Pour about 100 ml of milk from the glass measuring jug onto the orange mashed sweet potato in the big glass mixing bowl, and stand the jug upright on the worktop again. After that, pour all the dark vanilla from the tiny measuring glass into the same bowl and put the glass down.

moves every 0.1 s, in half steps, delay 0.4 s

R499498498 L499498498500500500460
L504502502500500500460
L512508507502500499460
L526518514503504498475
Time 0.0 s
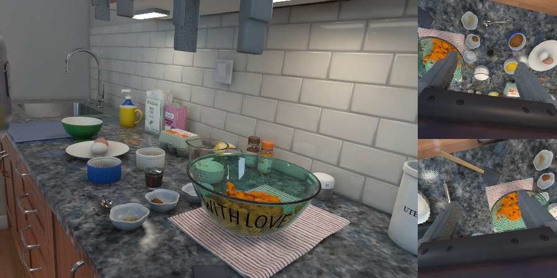C515 R500497332499600499435500576094e473392290 L454483396500600499435500576094e411390354

L540528524504508495500
L553540534506510491500
L564554540508512490500
L569564544510514489500
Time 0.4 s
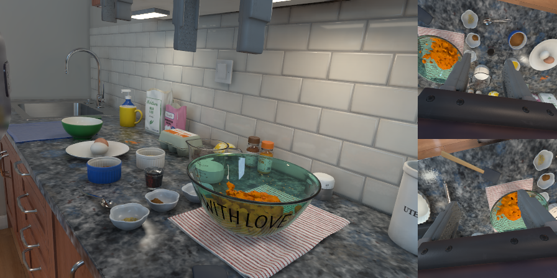C515 R500497332499600499435500576094e473392290 L456484398500600500435500576039e412390355

L569568544510516489500
L566570543510516489500
L565574541511514488500
L564576540511514488500
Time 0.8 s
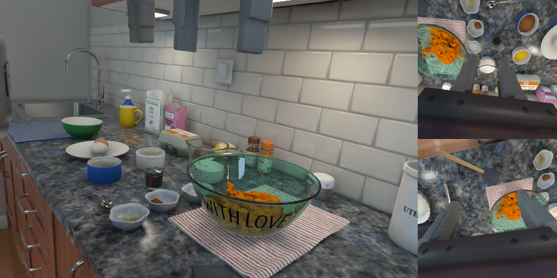C515 R500497332499600499435500576094e473392290 L468494405505600504442500581036e421394363

L563576538510514489500
L560578537510514489500
L558580538511514488500
L557580537511514488500
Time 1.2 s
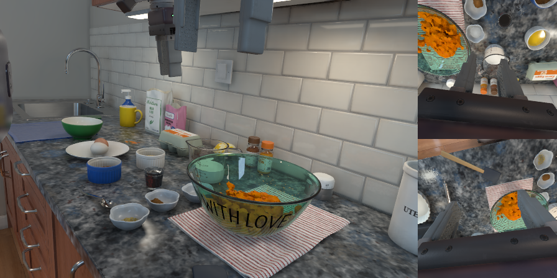C515 R500497332499600499435500576094e473392289 L480508414512599508450499586036e434403374

L555582533511516488500
L547576529511514488500
L536566522510512489500
L526550514506508491500
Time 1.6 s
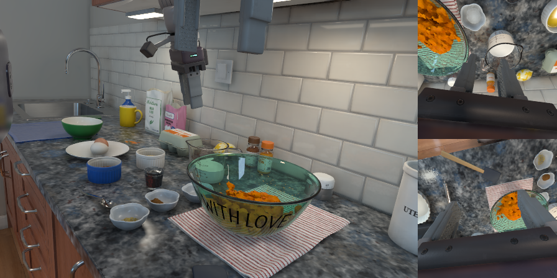C515 R500497332499600499435500576094e473392289 L495527423521597513460496591036e446417383

L515532509
L507518503
L502506499
hold
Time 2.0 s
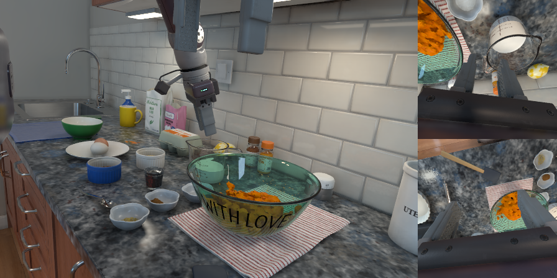C515 R500497332499600499435500576094e473392289 L504543429529594517468493595036e454432390

hold
hold
hold
hold
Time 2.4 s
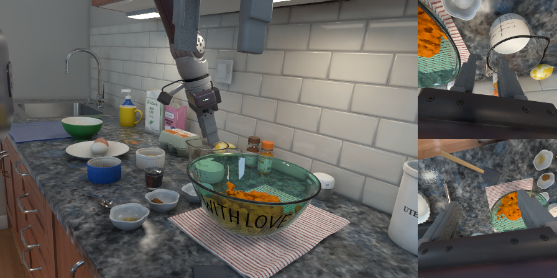C515 R500497332499600499435500576094e473392289 L506547429530594517469492595036e455437391

L499496498
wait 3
L497508499500502500500
L498518501
L503536505500502500500
L509548506
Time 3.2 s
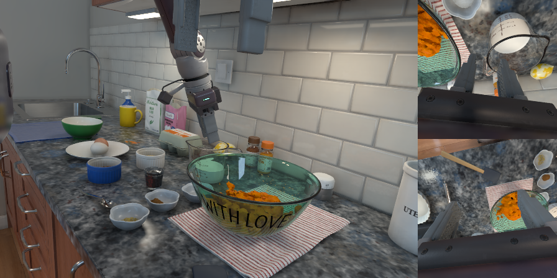C515 R500497332499600499435500576094e473392289 L506547429530594517469492595036e455437391

L514554507
L515554509
L514546507
L513536506
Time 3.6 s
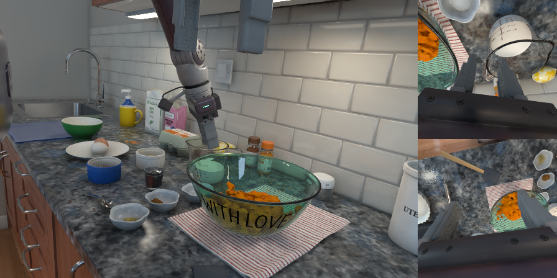C515 R500497332499600499435500576094e473392289 L506552430530594517470493595036e456440393

L509524503
L504516502
hold
L499500498
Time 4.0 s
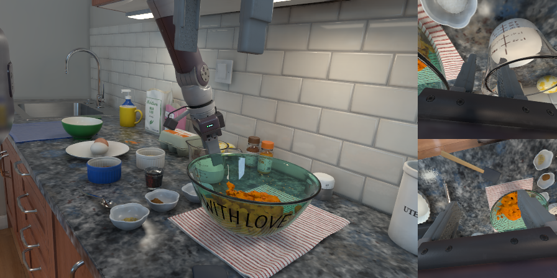C515 R500497332499600499435500576094e473392289 L510563432530594517470493595036e459452395

hold
L499498498500500500464
hold
hold
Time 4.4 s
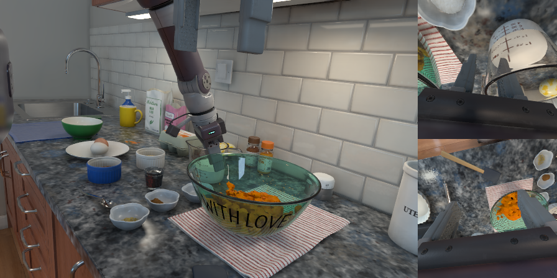C515 R500497332499600499435500576094e473392289 L511567433531594517470493595036e460457395

hold
hold
L498494497
L498488497
L498474497
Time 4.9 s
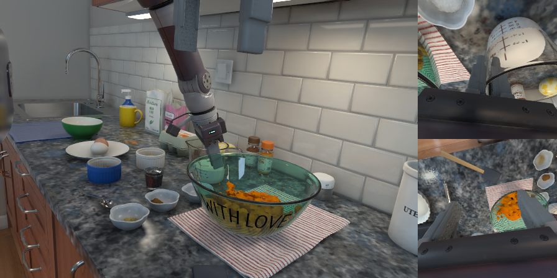C515 R500497332499600499435500576094e473392289 L511566433530594517471492595012e460457395

L499464498
L500456500
L498454497
L496462498
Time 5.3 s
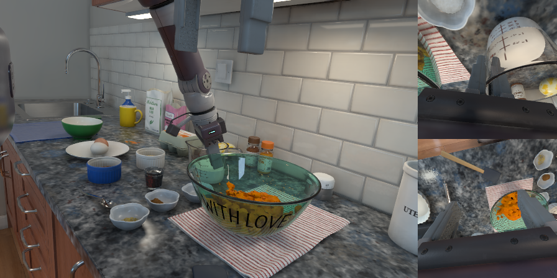C515 R500497332499600499435500576094e473392289 L511566433530594517471493595012e460456395

L497476499
L497486499
hold
hold
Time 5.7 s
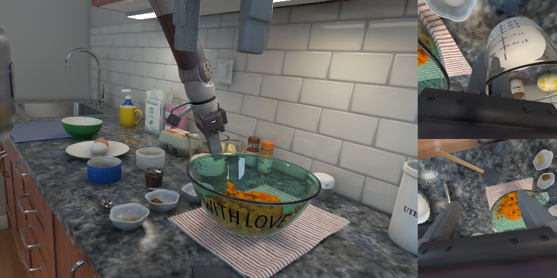C515 R500497332499600499435500576094e473392289 L511559433531594516470494595012e459450394

L496494498506500501500
hold
L498492497
hold
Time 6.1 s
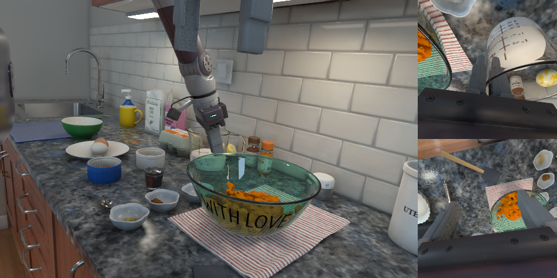C515 R500497332499600499435500576094e473392289 L511557433531594516470494595012e458448394

L497492499
L497482499
L496468498
L496446498504504499500
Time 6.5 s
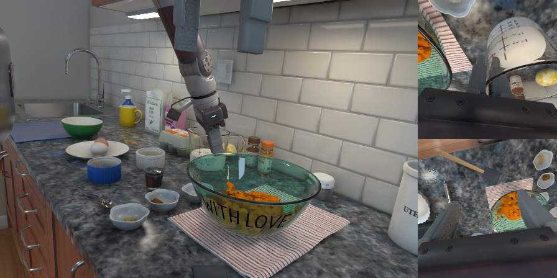C515 R500497332499600499435500576094e473392289 L511557433530594517470492595012e459448394

L495428496504508499500
L500412488506514501500
L507412474506518501500
L523426451503520498500
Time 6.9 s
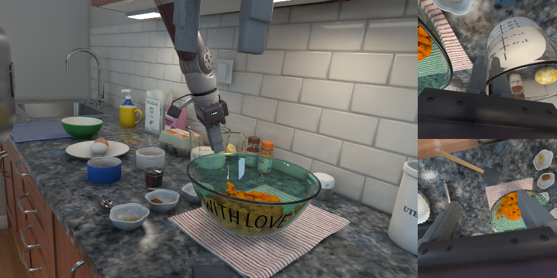C515 R500497332499600499435500576094e473392289 L511554433530594517470493595012e458446393

L538450430501520494500
L547468415500518488500
L549474411495512482500
L547478407493508478500
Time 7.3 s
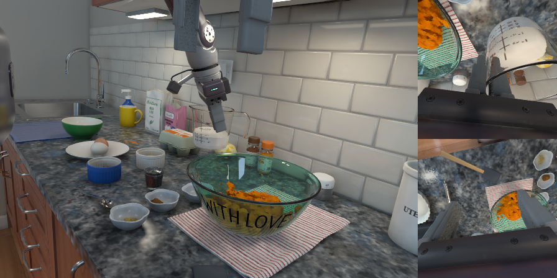C515 R500497332499600499435500576094e473392289 L512538431532593516479490597012e455434390

L545478408493506474500e509494466
Re502500503 L545478411493502474500e504502462
Re503500505 L545480411491500475500e499512458
L550480408491498475500
